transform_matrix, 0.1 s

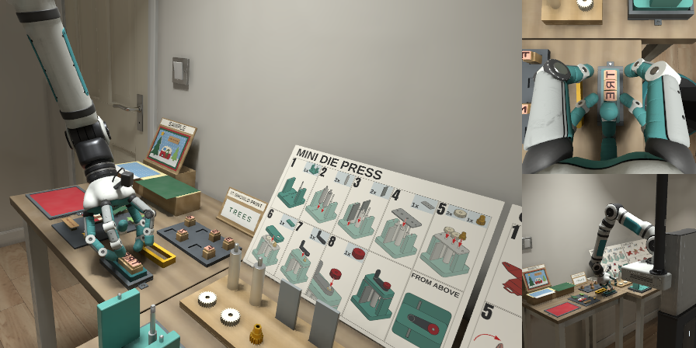R 542 -101 53, 1 -59 -81, -59 65 -48, 48, tips 0 -49 146, 47 -15 147, 16 21 147, 12 -17 93, -25 -8 147. Base. Camera 249 -661 425, 74 60 -30, 65 -75 11
matrix: -0.809 -0.587 0.007 0.542 -0.477 0.651 -0.591 -0.101 0.342 -0.482 -0.807 0.053; gripper: 0.048; thumb: 0.000 -0.049 0.146; index: 0.047 -0.015 0.147; middle: 0.016 0.021 0.147; ring: 0.012 -0.017 0.093; little: -0.025 -0.008 0.147
base: 0.000 0.000 0.000

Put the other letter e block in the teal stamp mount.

matrix: -0.809 -0.588 0.006 0.568 -0.477 0.651 -0.591 -0.111 0.343 -0.481 -0.807 0.075; middle: 0.016 0.021 0.148; little: -0.025 -0.009 0.148
